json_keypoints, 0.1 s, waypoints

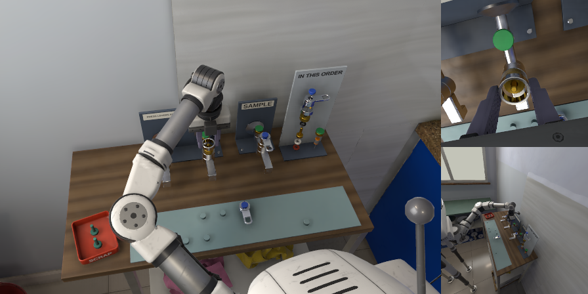R 767 -60 128, 0 -1 -100, -16 -99 1, 37. Base. Camera 116 164 924, 60 -24 -76, -34 -94 3
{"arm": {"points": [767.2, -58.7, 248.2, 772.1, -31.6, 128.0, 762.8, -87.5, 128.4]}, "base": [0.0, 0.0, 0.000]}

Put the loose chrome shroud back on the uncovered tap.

{"arm": {"points": [766.7, -58.6, 238.2, 769.0, -49.8, 118.2, 765.8, -69.6, 118.3]}, "base": [-0.7, 0.0, 0.000]}
